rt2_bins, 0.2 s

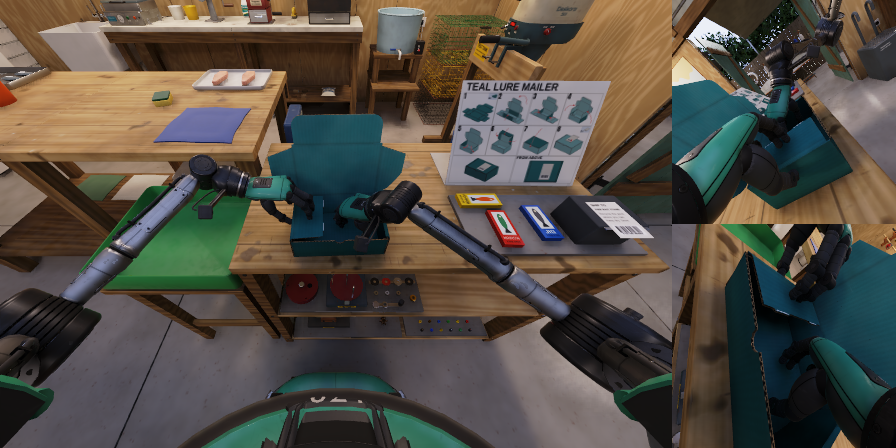R 493 -48 18, 19 -11 -98, 62 79 3, 53, tips 14 13 124, 24 81 125, 6 81 125, -10 40 66, -21 39 59. L 484 93 77, 1 -45 -89, -3 89 -45, 42, tips 15 -18 124, 24 -76 126, 6 -75 125, -10 -40 66, -22 -39 60. Base. Head 0 46. Camera 112 0 496, 64 0 -77, 0 -100 0

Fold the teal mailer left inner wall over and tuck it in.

0 128 128 128 128 128 128 154 128 128 128 128 128 128 128 128 128 128 128 128 128 128 128 128 127 125 157 129 128 143 128 128 128 128 129 127 128 127 128 128 128 128 128 128 128 128 128 128 128 128
